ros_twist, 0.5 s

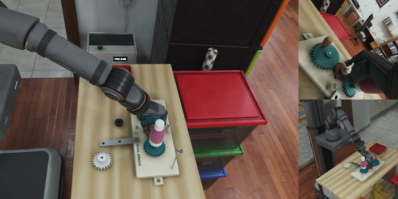R 631 -155 46, 0 -9 -100, 100 8 0, 19, tips 13 17 105, 13 61 105, 5 37 62. Base. Camera 501 -580 673, 16 64 -76, 99 -13 10

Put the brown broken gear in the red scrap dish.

twist: {linear: {x: 0.001, y: 0.001, z: -0.006}, angular: {x: 0.00, y: 0.00, z: 0.00}}
gripper: {position: 0.015}
thumb: {thumb_x: 0.000, thumb_y: 0.010, thumb_z: 0.000}
index: {index_x: 0.000, index_y: -0.007, index_z: 0.000}
middle: {middle_x: 0.000, middle_y: 0.000, middle_z: 0.000}
cmd_vel: {linear: {x: 0.000, y: 0.000}, angular: {z: 0.000}}
